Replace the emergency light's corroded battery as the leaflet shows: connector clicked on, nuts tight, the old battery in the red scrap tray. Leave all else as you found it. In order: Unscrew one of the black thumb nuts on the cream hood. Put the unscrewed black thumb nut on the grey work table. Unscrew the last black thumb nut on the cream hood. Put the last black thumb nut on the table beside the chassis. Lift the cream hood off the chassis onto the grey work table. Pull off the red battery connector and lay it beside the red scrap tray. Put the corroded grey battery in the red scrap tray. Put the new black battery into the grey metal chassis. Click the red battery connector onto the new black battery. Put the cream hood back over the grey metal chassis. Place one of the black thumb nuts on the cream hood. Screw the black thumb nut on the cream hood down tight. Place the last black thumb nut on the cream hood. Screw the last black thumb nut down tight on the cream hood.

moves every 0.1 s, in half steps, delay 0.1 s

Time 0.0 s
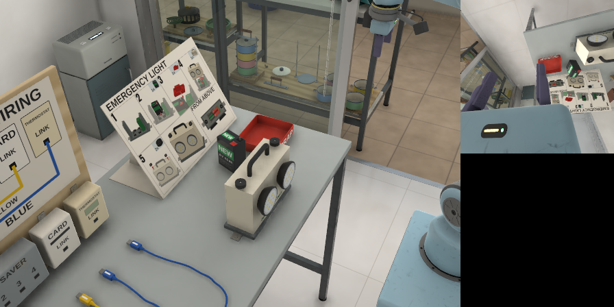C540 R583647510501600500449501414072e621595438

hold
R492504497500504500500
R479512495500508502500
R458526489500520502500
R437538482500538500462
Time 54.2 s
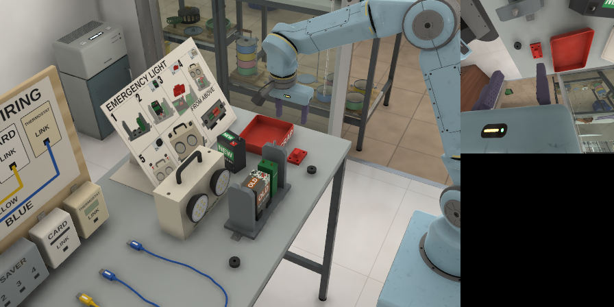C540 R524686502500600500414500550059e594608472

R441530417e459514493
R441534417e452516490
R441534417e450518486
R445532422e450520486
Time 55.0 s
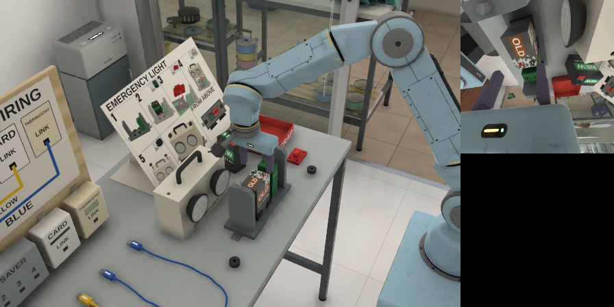C540 R501697471500600500414500551059e576614466

hold
hold
R502516500
R504532501
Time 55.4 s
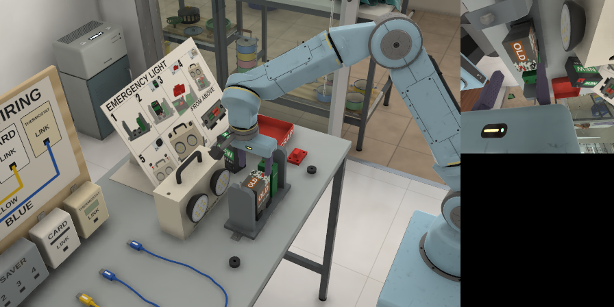C540 R500697470500600500414500550059e575615466

R504546501
R502550500
R502544498
R502534500
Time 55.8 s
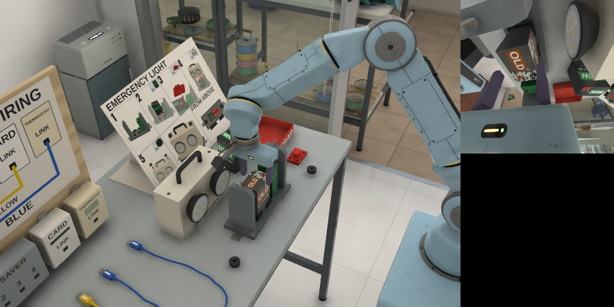C540 R501706470500600500414500550059e573617467

R504518499
R504506497
hold
R502498498
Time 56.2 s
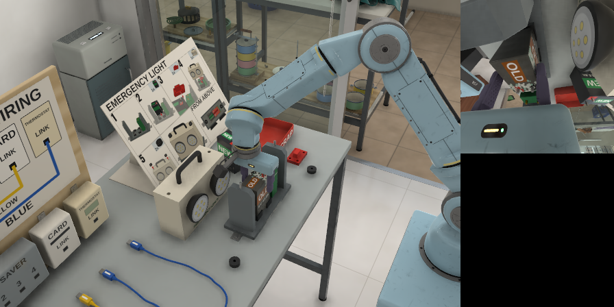C540 R502711470500600500414500550059e571618468

R500500500500500500476
R500500500
hold
hold
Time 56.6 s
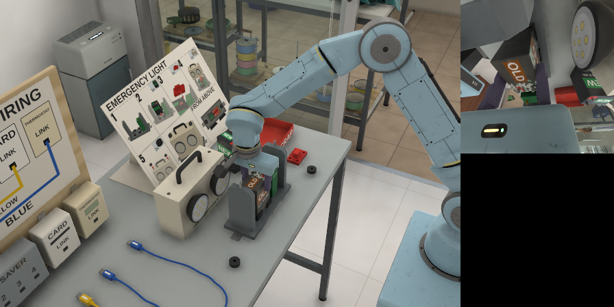C540 R502711470500600500414500550047e571618468

hold
hold
hold
hold
R500488500
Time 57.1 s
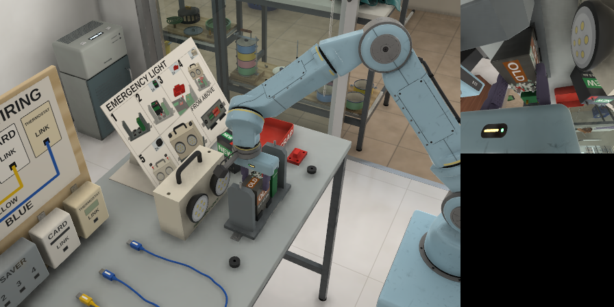C540 R502711470500600500414500550047e571618468

R500474500e510494501
R500458498
R502446500500502498500
R500422500500504498500
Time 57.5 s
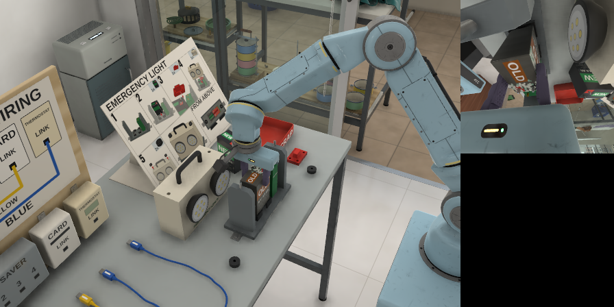C540 R502705470500600500414500550047e573617468

R500404500500508500500
R500394500500510500500
R501396504500514500500
R503398522498518500500e523486493
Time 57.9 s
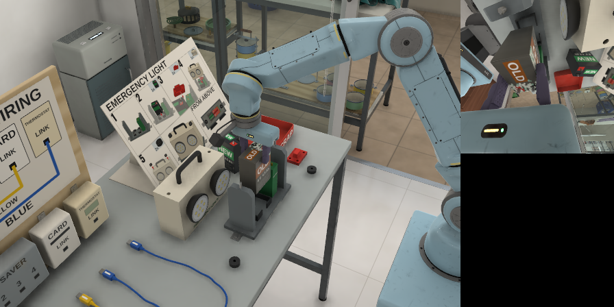C540 R502685470501600500417500556047e578612463

R509410541498520500500
R515438571500526500500
R518462588500530500500
R520484602500534500500
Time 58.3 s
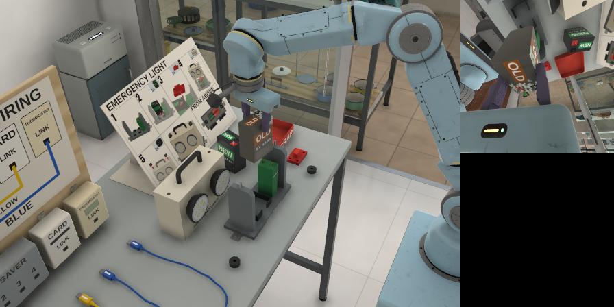C540 R504669481500600500428500570047e582609462

R522494602500536500500
R524496602500540500500
R522496604500542500500e496520543
R522498604500540498500e494524547
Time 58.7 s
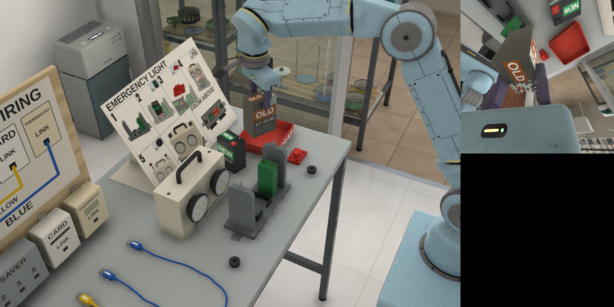C540 R509668503500600500451500587047e583612469

R522500602500538498500
R521508598500536500500
R521518598500532500500
R521534594500528500500
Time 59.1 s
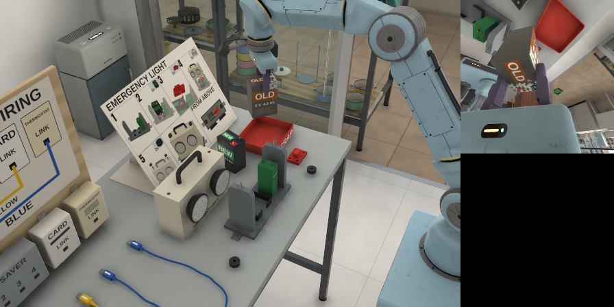C540 R513670525500600500477500597047e581618479

R519548584500524500500
R515568569498520500500
R513580553498516500500
R506588533500512500500e499532534
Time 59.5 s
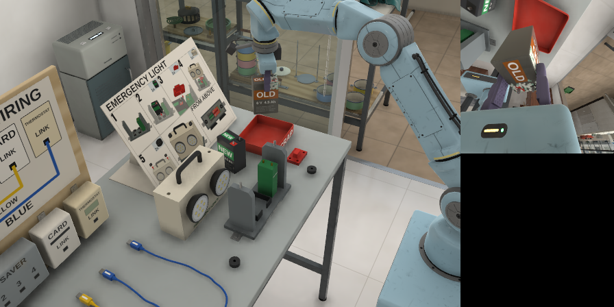C540 R517683542500600500494500600047e579626489

R505586520500508500500
R503566508498504500500
R502542500498502500500
R502516498498502500500
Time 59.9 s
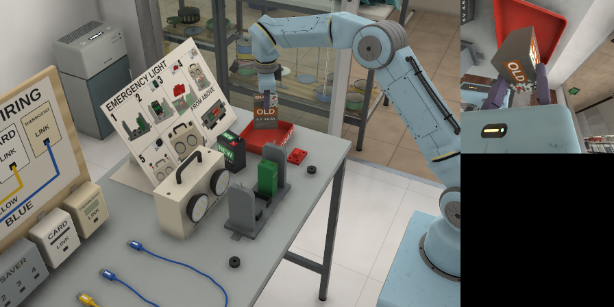C540 R518700547500600501500499600047e578632494

R502502498
hold
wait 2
R500504498
R500516498
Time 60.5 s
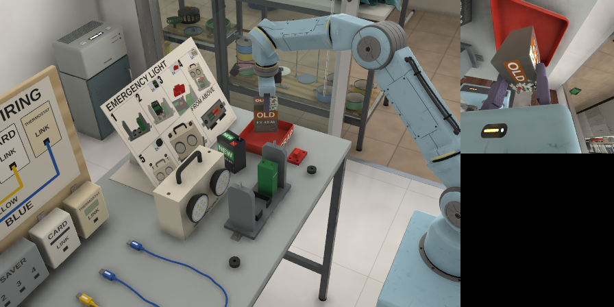C540 R518702547500600500501500600047e578632495

R500532498
R500538498
R502532498
R502518500
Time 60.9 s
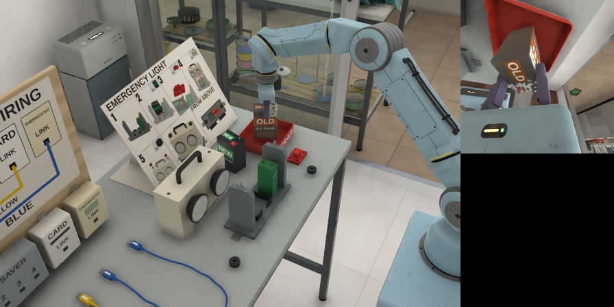C540 R518709546500600500500500600047e577634496

R502512500
R500508500
R500504498
hold
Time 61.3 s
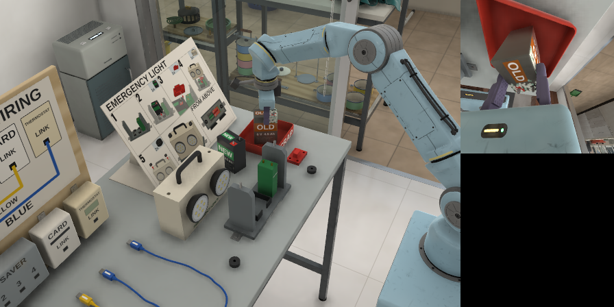C540 R518713546500600500500500600047e576635497

hold
R500504500498500500512
hold
hold
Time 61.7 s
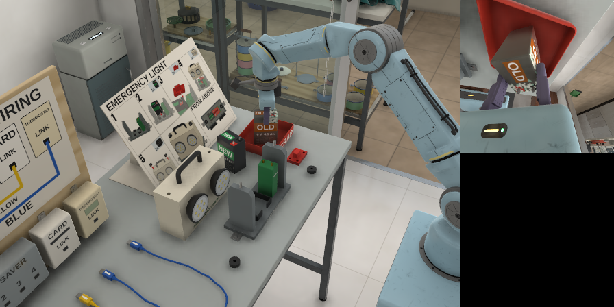C540 R518713546500600500500500600050e577635497

hold
R500492502
R501480504
R499454504500502500500
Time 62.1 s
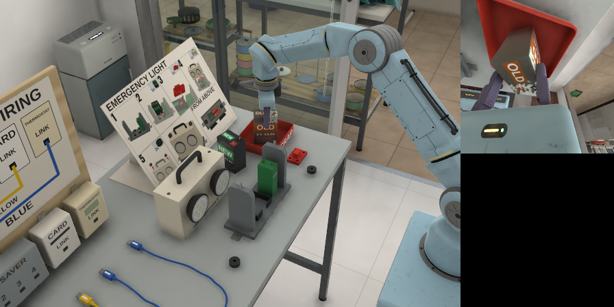C540 R518713547500600500500500600059e576636497

R498426498500506500500e506480487
R485422478500522500500e499476476
R465446448500544498500e483476460
R450478428500562498500e470480454
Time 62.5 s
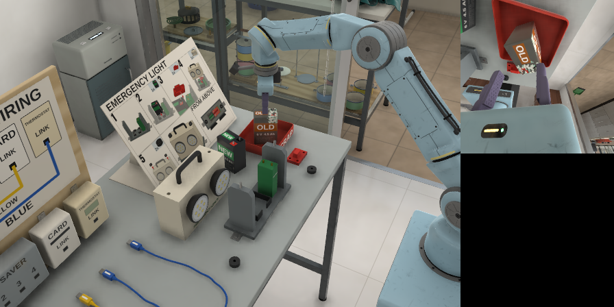C540 R517699545499600500508500600059e577632494

R450498426500576498500
R450510424500576500500
R443516419500564500500
R452514428500544500500
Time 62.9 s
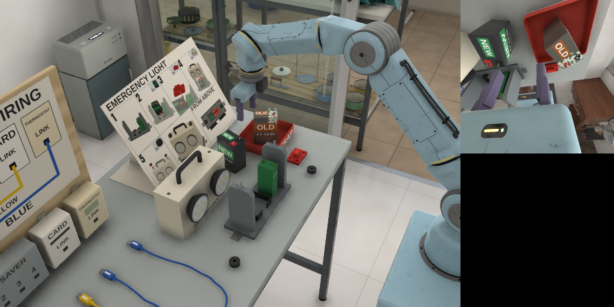C540 R505697529500600500557500582059e570628484

R467512450500524500500e470498460
R482506472500510500500e480500470
Re490500487
R498500498
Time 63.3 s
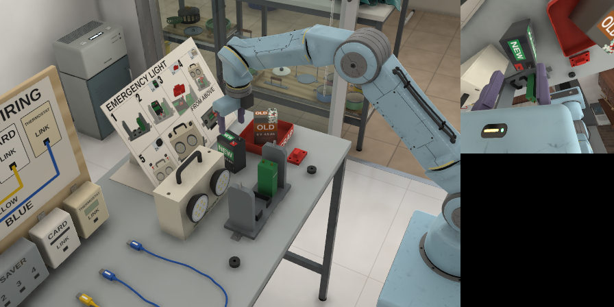C540 R498700518500600500574500568059e563628475

hold
hold
R498516502e494506497
R496534503e485510492
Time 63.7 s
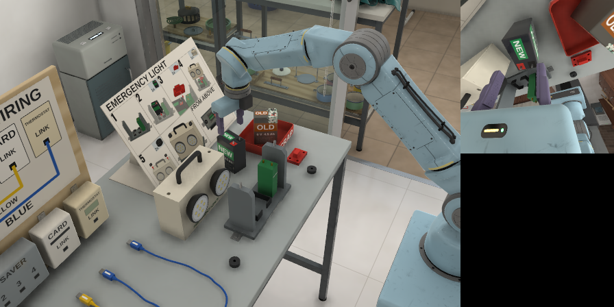C540 R497700517500600500574500568059e563628475

R496548501500498500500e479514491
R496550501e476516489
R498544500e478516489
R498536500e480514488
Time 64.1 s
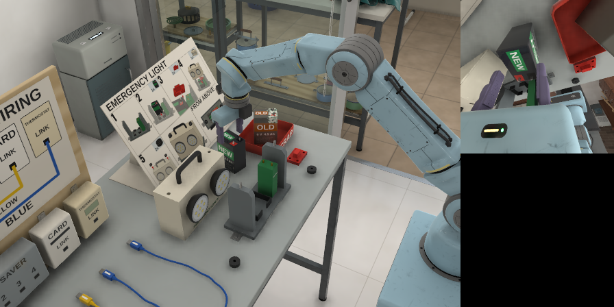C540 R497709518500600500573500568059e559631473

R498518498e486508488
R496506497e490504489
Re495502493
hold
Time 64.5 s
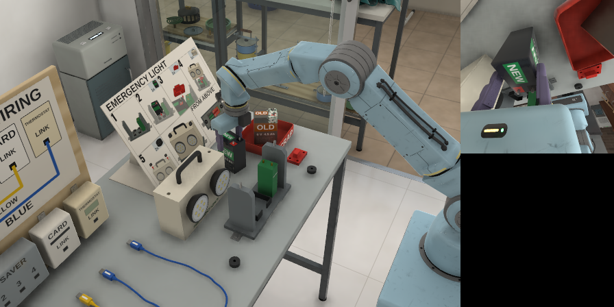C540 R496714517500600500573500568059e555633471

hold
R500500500500500500476
hold
hold
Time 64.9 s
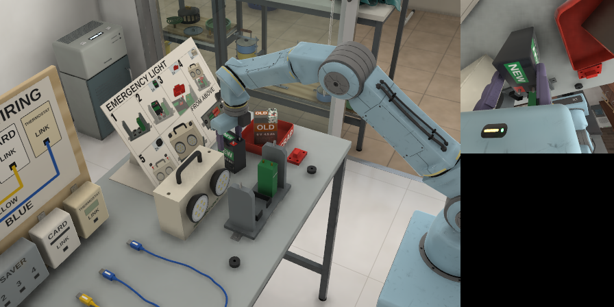C540 R496714517500600500573500568051e555633470

hold
hold
hold
hold
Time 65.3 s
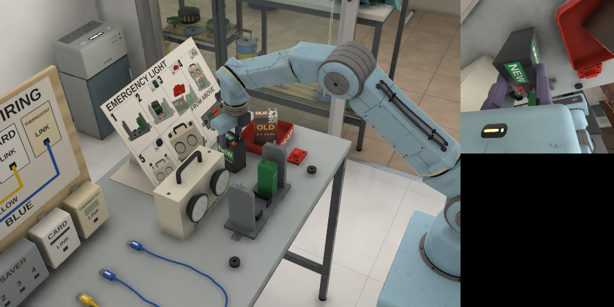C540 R496714517500600500573500568047e555633470

hold
R500484500e501494492
R500466498500498500500e500490484
R499434494500492502500e510478481
R501406490500484502500
R503394477500474502500
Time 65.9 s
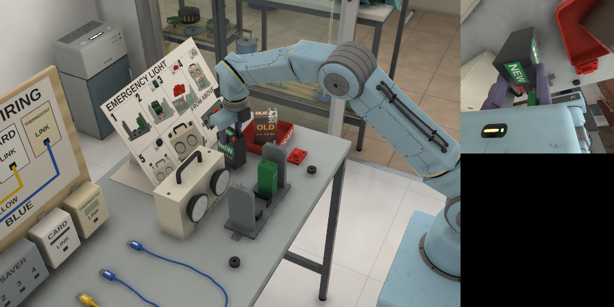C540 R496707517501600500571499570047e555632468

R505400465500466502500
R506408451498456502500
R507416443498448500500
R508430436500442500500
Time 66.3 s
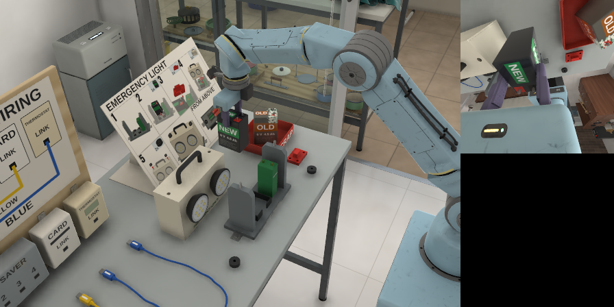C540 R497687510500600500552500586047e562623463

R507444432500438502500
R507454432498436502500
R507460434498436500500
R508462436500438500500
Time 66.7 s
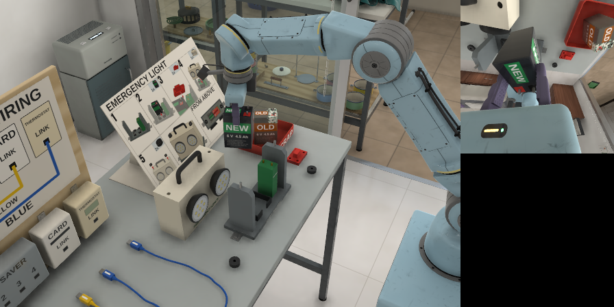C540 R498675496500600500508500600047e569615456

R507466434500438500500
R509468428498436500500
R509476428498438500500
R509506432500438500500
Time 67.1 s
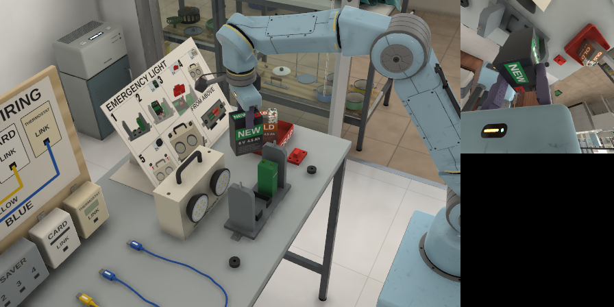C540 R500669482500600500462500592047e575610451

R508542440500440500500e515492494
R505572463498448498500
R502586486498456498500
R502592498498468498500
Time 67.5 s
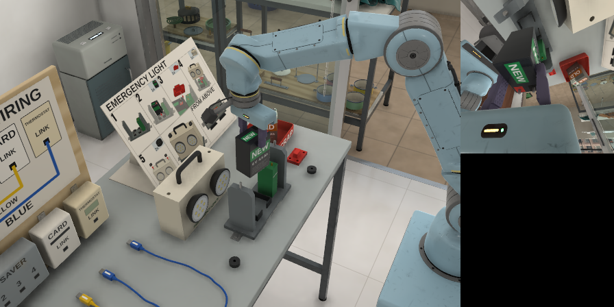C540 R502677470500600501426499567047e578608449

R502586500498478498500
R502564500500486498500
R502538500500492498500
R502514500
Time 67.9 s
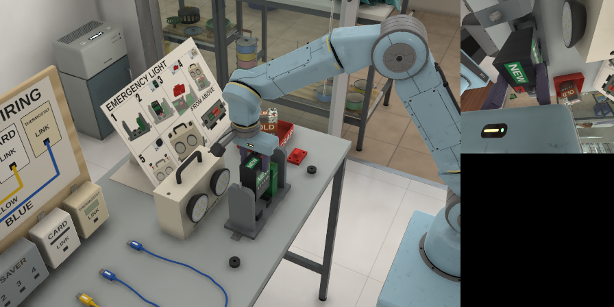C540 R501696470500600500414500552047e573611452

hold
hold
hold
hold
R504504499499500506500
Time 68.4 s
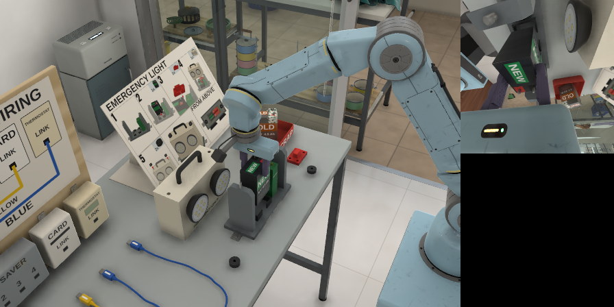C540 R502699470500600500414500550047e572612452

R508516497499500510500
R510520497498500512500
R507518495498500512500
R506510499
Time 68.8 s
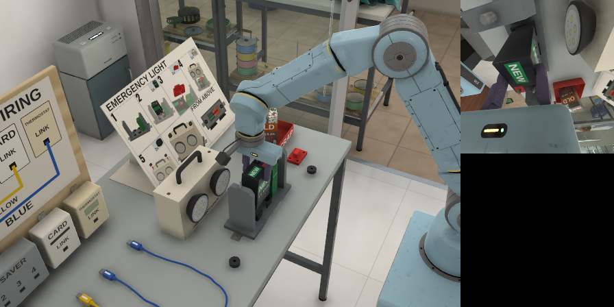C540 R503702469493600499414494550047e575611453

R504504499
R502502500
R502500500
R504500499
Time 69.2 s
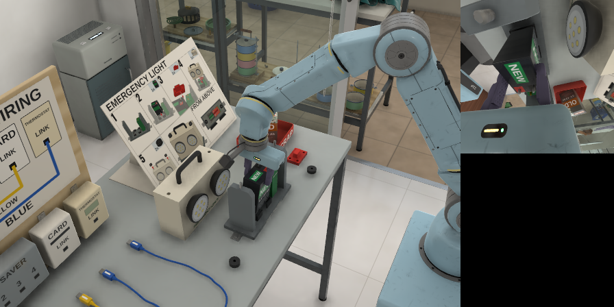C540 R503705469490599499414492550047e575611453

R504500501
R502502500499500496500
R496504499501500490500
R490506497500500486500
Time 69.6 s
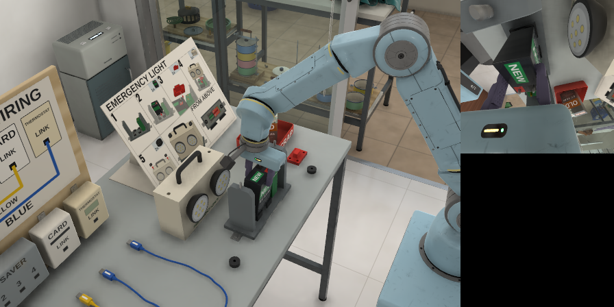C540 R504706469491600499414493550047e575611453

R488510498500500484500
R492506497
hold
hold
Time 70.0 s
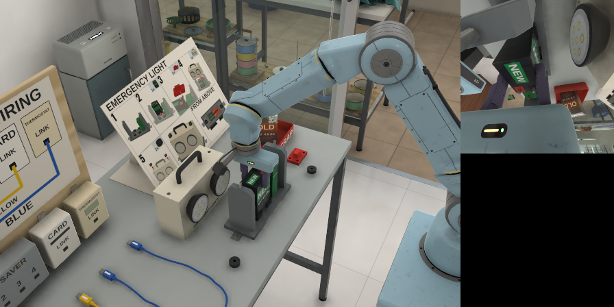C540 R501708469501600500414501550047e569615453

hold
R500502498498500498500
R500508498
R500510498
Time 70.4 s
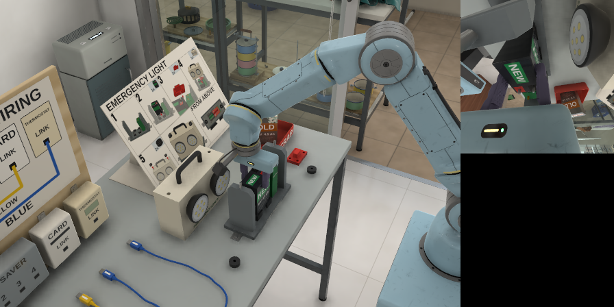C540 R502708469501600500414500550047e568615453

R500512498498500500512
R500508498
hold
R500500500500500500500
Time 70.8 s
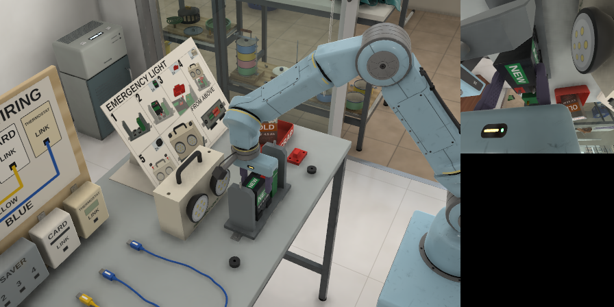C540 R501711469501600500414501550059e567616453

R500500500
hold
hold
R498488502
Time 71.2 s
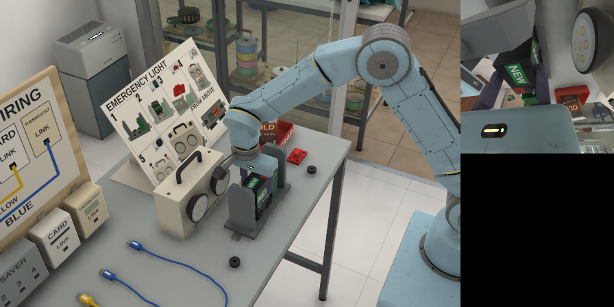C540 R501711469501600500414501550059e567616453

R494470503
R497440506
R506418511
R525420533
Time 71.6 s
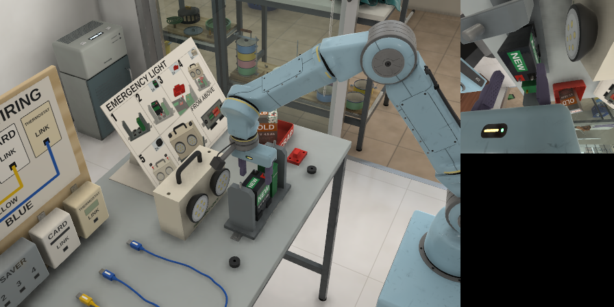C540 R501702470501600500414501550059e569614453

R540438559500500500466
R553462578e544482526
R557480583
R560488587
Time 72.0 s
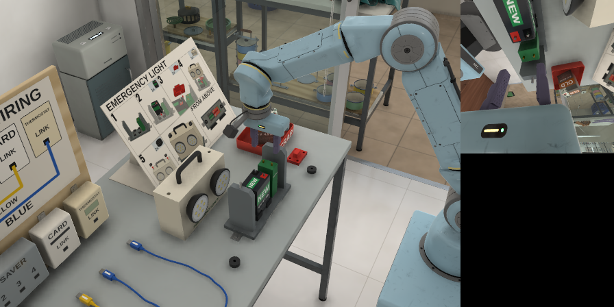C540 R510690483500600500414501550041e579609455

R560492587
R560500587
R560510587
R557528581
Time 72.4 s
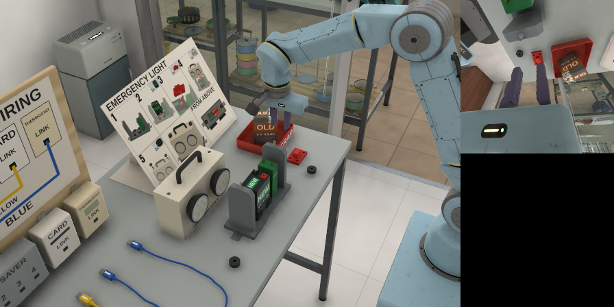C540 R523689502501600499414501550025e586607461

R552548576502502502500
R543568563
R535582548
R523592533
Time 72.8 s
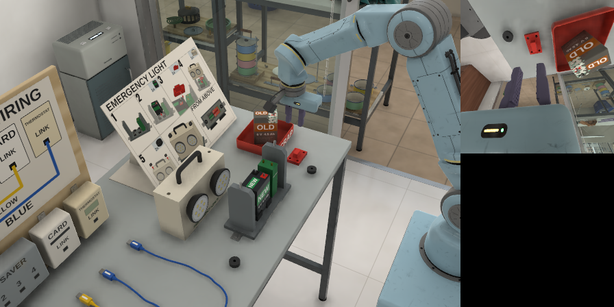C540 R534701517500600500414500551025e587610468

R513594520
R507574509e482526535
R503548504
R502522500
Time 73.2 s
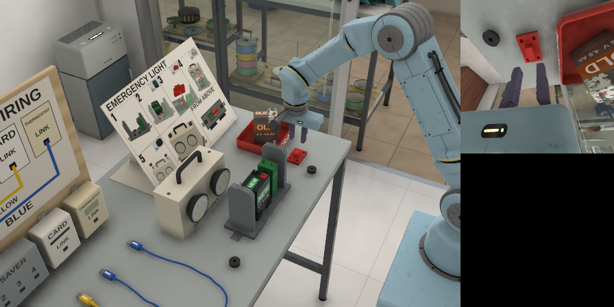C540 R536717520500600500414500551025e583616477

hold
hold
hold
R500512500
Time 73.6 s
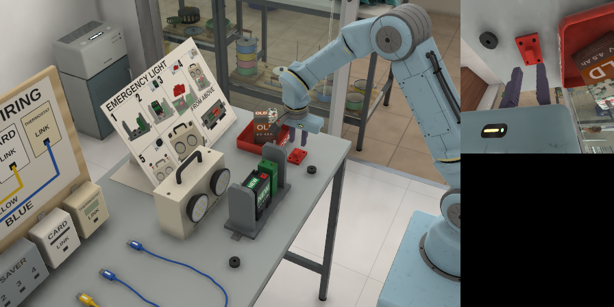C540 R537720520500600500414500551025e582617478

R502524498
R504536497500500498500
R506542497
R502538498
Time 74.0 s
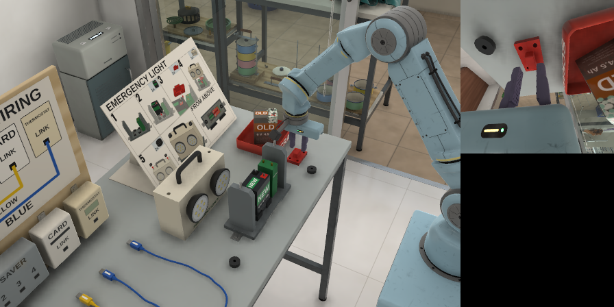C540 R537726520500600500414500551025e580619480

R502528498
R504514497
hold
R504500499
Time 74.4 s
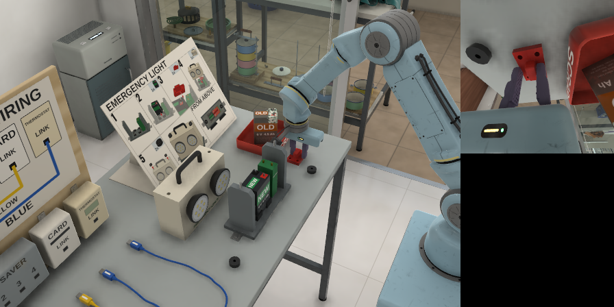C540 R538731520500600500414500551025e578621482

R502500500500502500481
hold
R500500500500500500500
hold
